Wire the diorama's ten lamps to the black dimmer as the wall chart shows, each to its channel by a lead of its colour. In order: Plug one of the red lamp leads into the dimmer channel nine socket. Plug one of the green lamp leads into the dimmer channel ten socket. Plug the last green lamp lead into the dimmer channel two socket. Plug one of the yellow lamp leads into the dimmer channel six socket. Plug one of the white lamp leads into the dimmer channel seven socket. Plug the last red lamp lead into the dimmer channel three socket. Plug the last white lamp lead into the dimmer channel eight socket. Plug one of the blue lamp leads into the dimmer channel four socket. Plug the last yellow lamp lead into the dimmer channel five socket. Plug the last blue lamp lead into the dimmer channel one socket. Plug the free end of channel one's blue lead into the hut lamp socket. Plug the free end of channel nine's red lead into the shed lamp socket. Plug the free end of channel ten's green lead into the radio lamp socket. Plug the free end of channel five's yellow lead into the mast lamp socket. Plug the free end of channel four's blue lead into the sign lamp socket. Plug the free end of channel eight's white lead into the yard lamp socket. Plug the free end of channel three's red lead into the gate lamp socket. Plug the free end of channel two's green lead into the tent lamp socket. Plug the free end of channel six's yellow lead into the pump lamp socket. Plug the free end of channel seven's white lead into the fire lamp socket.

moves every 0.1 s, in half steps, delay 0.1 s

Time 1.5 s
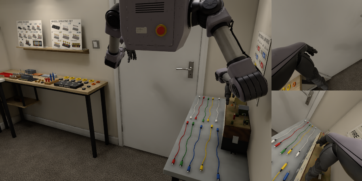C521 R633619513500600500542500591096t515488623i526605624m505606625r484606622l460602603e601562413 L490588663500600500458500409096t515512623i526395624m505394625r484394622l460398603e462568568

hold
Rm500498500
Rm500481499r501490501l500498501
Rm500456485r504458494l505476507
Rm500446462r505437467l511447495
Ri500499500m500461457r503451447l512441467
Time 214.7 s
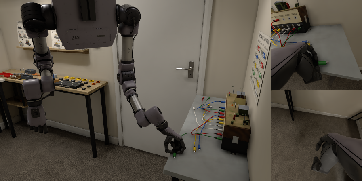C521 R383630461477587543536549420010t515529608i522564610m505543574r489540566l473538559e364560535 L546665451495591459401490491010t515471608i522437609m505456574r489460566l473462560e485586531

Li500498501
Lt500500501
Lt500499501i500500502
L497506501t500496501i500503501
L497510501t500495501i500504501
L497510501t500496500i500504500
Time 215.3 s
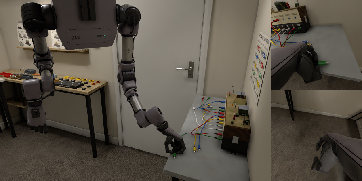C521 R383630461477587543536549420010t515529608i522564610m505543574r489540566l473538559e364560535 L547665451495591459401491491005t516468608i522440609m505456574r489460566l473462560e485586531

Li499504501
Lt499498501i499504501
Lt499498501i500504501
Lt499497501i500504501
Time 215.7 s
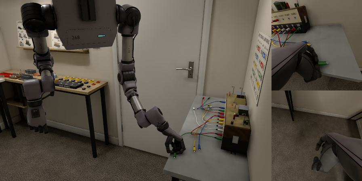C521 R383630461477587543536549420010t515529608i522564610m505543574r489540566l473538559e364560535 L547665450495591459401491491000t516466608i522445609m505456574r489460566l473462560e485586531

Li499504501
Lt499500500i500501500
Lt500496498i500503497m500500498r500500498l500500499
Lt501493496i500506495m500500497r500500497l500500497
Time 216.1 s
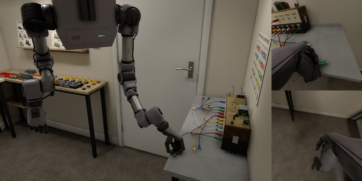C521 R383630461477587543536549420010t515529608i522564610m505543574r489540566l473538559e364560535 L547665450495591459401491491000t516466608i521446609m505456574r489460566l473462559e485586531

Lt500492497i499507496m500500497r500500497
L496504505i499508496m500500497r500500497l500500498
L497486507m500500497r500500497l500500498
L502460511502498501500t501492497m500500497r500500497l500500498
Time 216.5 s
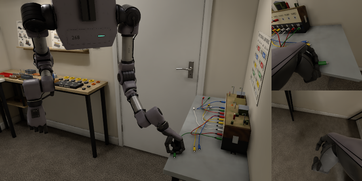C521 R383630461477587543536549420010t515529608i522564610m505543574r489540566l473538559e364560535 L547664451495591459401490491000t515464607i521448608m505456569r489460561l473462556e484586532

L515428523502490501500i500506497m500500497r500500497l500500498
L531410537503478503500t502495499m500500497r500499497l500499498
L547410556506462507500t502494498m500500497l500499498
L559416565509448510500t502492497i499508496m500500497r500499498l500499498
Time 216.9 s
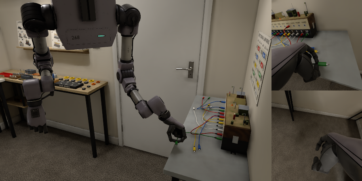C521 R383630461477587543536549421010t515529608i522564610m505543574r489540566l473538559e364560535 L551649457498592460403489479000t515463607i521448609m505456566r488459558l473462554e483586537

L562432568509444510500m500499498r500499498l500499498
L564444569509442510500t502492497m500499498r500499499
L567460570511440511500t502491497i499509495r500498499l500499499
L570472569511440511500
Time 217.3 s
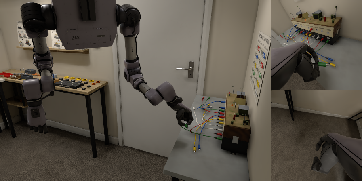C521 R383630461477587543536549421010t515529608i522564610m505543574r489540566l473538559e364560535 L565636472506594466421484441000t514463607i521448609m505455563r488458556l472461551e494585542

L567486570511442511500
L567494570511440511500
L570498569511440511500
L568500562511442511500
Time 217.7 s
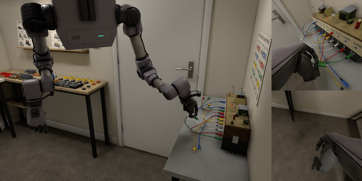C521 R383630461478587543536549420010t515529608i522564610m505543574r489540566l473538559e364560535 L581633489512597478459484410000t514462608i521449610m505455562r488457556l472460551e520580545

L566506553510444508500
L561512536508448507500
L546516513505458504500
L532518495502470501500
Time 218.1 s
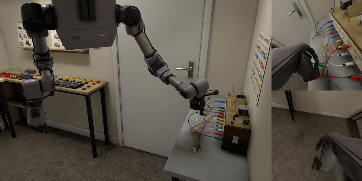C521 R383630461478587543536549420010t515529608i522564610m505543574r489540566l473538559e364560535 L594636497513598488496488401000t514462608i521449610m505455562r488457556l472460551e533575539

L516514491500484500500
hold
Lt503492497
Lt503495498i500506497
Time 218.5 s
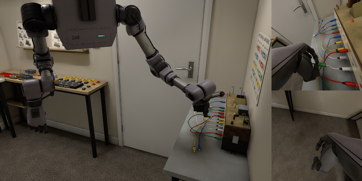C521 R383630461477587543536549420010t515529608i522564610m505543574r489540566l473538559e364560535 L596637496514598489503488401000t514462608i521449610m505455562r488457556l472460551e535575535

L500500500500500500500t502496498i499505497m500500501
Lr500501501
Ll500500501
Lt502495498m500500501
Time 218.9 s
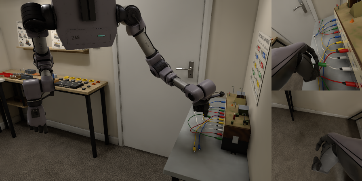C521 R383630461477587543536549420010t515529608i522564610m505543574r489540566l473538559e364560535 L596637496514598489503488401000t514463608i521448610m505455564r488458556l472460552e535575535

hold
hold
L521508491501490496500
L541514481500480494500
L549512473500484494500
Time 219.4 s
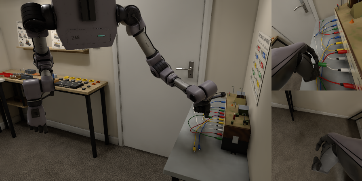C521 R383630461477587543536549420010t515529608i522564610m505543574r489540566l473538559e364560535 L600639494517598490510488401000t514463608i521448610m505455564r488458556l472460552e536575529

L544508480t502494497i499507496
L532506484t502493497m500500499l500500499
L526502488t502492497i499508495
L516500491t502493497i499507495r500499499
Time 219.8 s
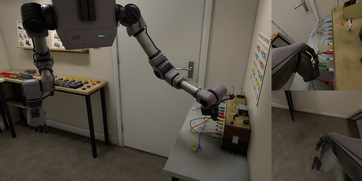C521 R383630461477587543536549420010t515529608i522564610m505543574r489540566l473538559e364560535 L608640491518598491513488401000t514463608i521449610m505455563r488458556l472460551e539573519

L513500494t502495498i499505497
L510500495r500500501
L510500495m500500501
L508498495l500500501
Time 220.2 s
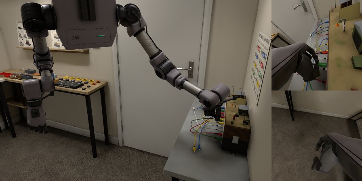C521 R383630461477587543536549420010t515529608i522564610m505543574r489540566l473538559e364560535 L610640490518598491513489401000t513463608i521449610m505455563r488457557l472460551e541572516

L508496495
Lt503494498i500506496
L506498496i499507496
Lt503494497i499508495
